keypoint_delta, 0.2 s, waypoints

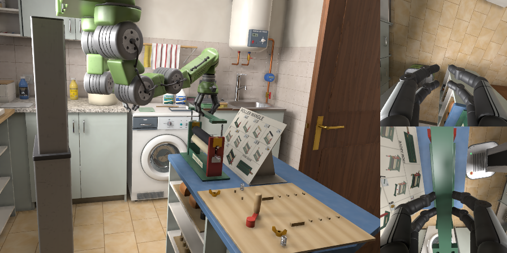R 90 259 1386, 0 100 -1, -96 0 -29, 24, tips 18 -19 145, 18 21 145, -18 21 145, -18 -19 145. L -334 327 1776, 0 100 0, 85 0 52, 16, tips 18 16 147, 18 -16 147, -18 -16 147, -18 16 147. Base. Camera 524, 1 23 97, 100 -6 0

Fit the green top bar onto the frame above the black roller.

R501508500488500496516500504t500538476i500447460m500447460r500552460 L500500500501500498501500498t500500500i500500500m500500500r500500500 B500500500
